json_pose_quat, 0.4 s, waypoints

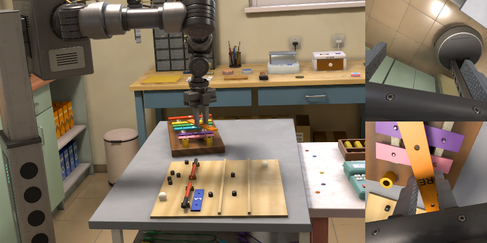R 469 -295 902, 0 -1 -100, 100 5 0, 25. L 498 308 1155, 0 0 -100, -34 -94 0, 110. Base. Camera -386 -1871 1413, 43 86 -27, 89 -46 -7
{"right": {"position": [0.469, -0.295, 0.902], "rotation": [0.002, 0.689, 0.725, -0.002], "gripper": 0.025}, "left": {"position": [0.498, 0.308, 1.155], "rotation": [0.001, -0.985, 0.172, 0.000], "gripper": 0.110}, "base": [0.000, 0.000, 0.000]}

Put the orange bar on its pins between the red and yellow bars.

{"right": {"position": [0.506, -0.186, 0.910], "rotation": [0.002, 0.485, 0.875, 0.000], "gripper": 0.020}}
